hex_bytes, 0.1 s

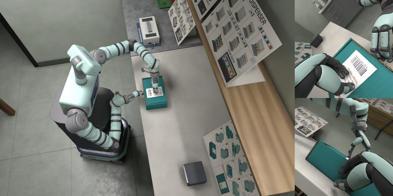R -119 1493 872, 49 77 42, 78 -60 19, 14, tips 13 26 105, 18 52 105, 3 53 105. L -13 1444 881, -1 100 5, -16 -5 98, 19, tips 13 -23 105, 18 -55 105, 3 -55 105. Base. Camera 1526, -4 87 49, 100 4 0

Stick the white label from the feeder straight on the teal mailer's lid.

800800800800800800D2480080080080080080080080080084A7FE803800800800C06800800800800800800800800800800800800
